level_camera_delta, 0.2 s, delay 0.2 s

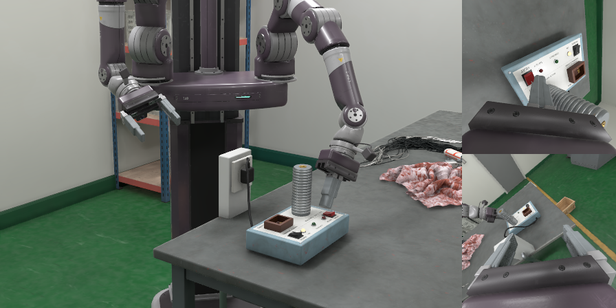R -179 368 1541, 60 50 -62, -79 29 -54, 94. L 234 530 1440, -32 84 -44, -83 -47 -29, 0. Camera 615, 0 27 96, 100 -1 0

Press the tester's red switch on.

R500499502500500500500 L526424470500500501565
